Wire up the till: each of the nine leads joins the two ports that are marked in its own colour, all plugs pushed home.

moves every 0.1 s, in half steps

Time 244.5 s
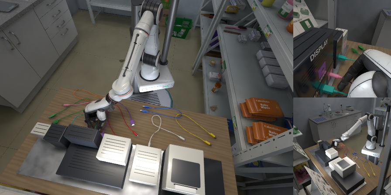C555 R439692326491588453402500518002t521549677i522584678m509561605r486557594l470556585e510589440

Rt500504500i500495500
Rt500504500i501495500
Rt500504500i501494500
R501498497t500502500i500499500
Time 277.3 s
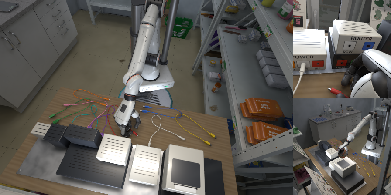C555 R492698325530592476437500422009t524544655i525588656m509562605r486557594l470556585e516587455

R514534486498504501500
R505528497
R501518502
R498508501500500500500
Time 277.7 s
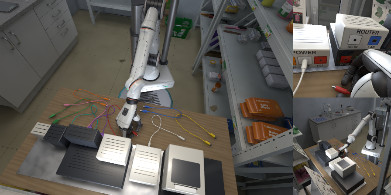C555 R493703324529592475436500423009t524544655i525588656m509562605r486557594l470556585e515587450

R499504503
hold
R501502502
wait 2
Rt500505500i500496500
hold
Ri500496500
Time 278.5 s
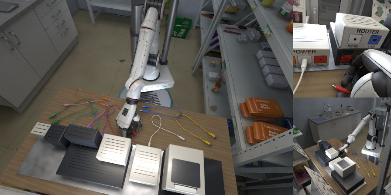C555 R493704324530592475436500423006t525547654i525587656m509562605r486557594l470556585e515587450

Rt500502501i501496501
Rt499502501i500496501
Ri500495500
Rt499503500i500495500
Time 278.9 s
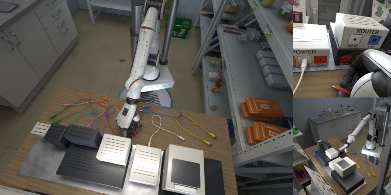C555 R493704324530592475436500423000t525550655i526582657m509561605r486557594l470556585e515587450

Rt500504500i501495500
Rt500501499i500498499
Rt501506497i501493496m500500497r500500497l500500497
Rt501511494i502488493m500499495r500500496l501500496
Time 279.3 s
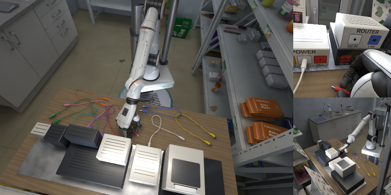C555 R493704324530592475436500423000t525552654i526579657m509561605r486557593l470556584e515587450

Rt502513493i503487492r500500496l501501496
Rt502514494i503487493m500500495r500500496l501501496
Rm500500495r500500496l501501496
Rt501514494r500501496
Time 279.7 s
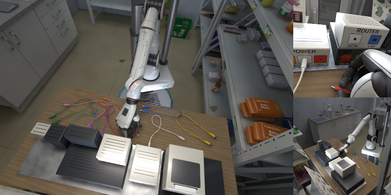C555 R493704324530592475436500423000t525552654i528578656m509561598r486557587l470557579e515587450

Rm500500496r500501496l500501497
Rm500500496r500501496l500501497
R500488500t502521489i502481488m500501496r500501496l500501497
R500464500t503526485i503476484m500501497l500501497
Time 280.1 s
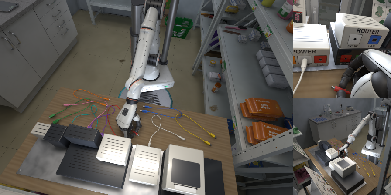C555 R493703324530592475436500423000t525553654i528578656m509561593r486558583l470558575e515587450

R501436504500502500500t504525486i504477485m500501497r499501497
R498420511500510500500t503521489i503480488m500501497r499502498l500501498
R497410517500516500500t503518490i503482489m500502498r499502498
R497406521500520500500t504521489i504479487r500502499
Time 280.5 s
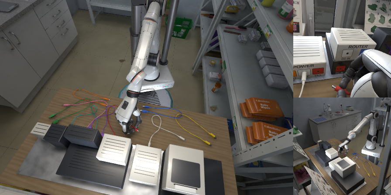C555 R493688326528592473431500428000t525554654i528578657m509563589r486560580l469559572e518586461

R497398524498526501500t504524487i503477485
R497400524500530500500t504526485i503475483
R498400526499532498500
R498404526499532498500
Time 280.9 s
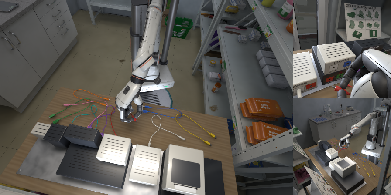C555 R492666330522591466417499444000t524554654i526578657m509564589r486561579l469559572e520588474

R498402526500534500500
R499404524500536500500
R499402524500536500500
R499406524502534499500
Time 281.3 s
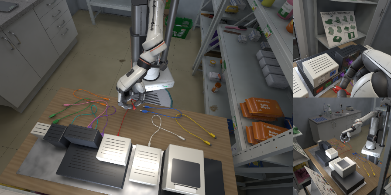C555 R491648335514591460406498465000t524554654i526578657m509564589r486561579l469559572e519589480

R499404524501534497500
R499404524501534497500
R499404524502532499500
R498404523500532500500
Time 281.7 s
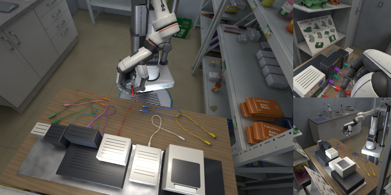C555 R490625341502590457400499493000t524554654i526578657m509564589r486561579l469559572e517588478

R498404523500530500500
R498404523501528497500
R500412522501522497500
R499434517502516499500
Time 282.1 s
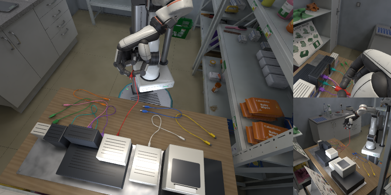C555 R490606345495590456401500512000t524554654i526578657m509564589r486561579l469559572e516587470

R499456510502510499500
R499480503
hold
Rt505525485
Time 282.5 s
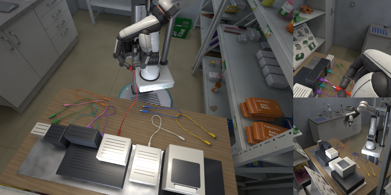C555 R489599347492590457402500518000t524554654i526578657m509564589r486561579l469559572e517587467

R498500501t505521488i505479487m500501499r499501499l500501499
Rt504517491i504483490m500501497r499501497l500501498
Rt504513493i503487492r499502497
R498500501t503512494i502488493m500500499r500501499l501500500
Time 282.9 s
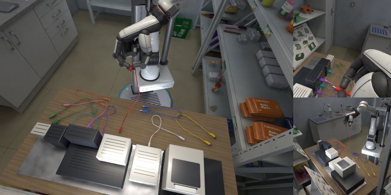C555 R489599347492590457402500518000t525553655i526578657m509565586r485562577l468560570e517587467

Rm500499502r500500501
hold
R498498501
Rr500500501l500499501
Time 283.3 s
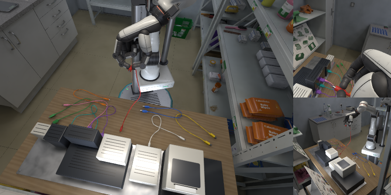C555 R489599347492590457402500518000t525553655i526578657m509564588r486561578l469560571e517587467

hold
hold
hold
hold
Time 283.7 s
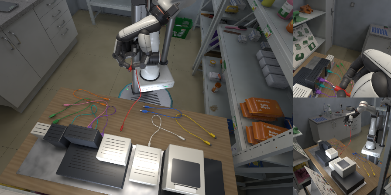C555 R489599347492590457402500518000t525553655i526578657m509564588r486561579l468559572e517587467

hold
hold
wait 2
R502520513506498501500
R503544527509498503500
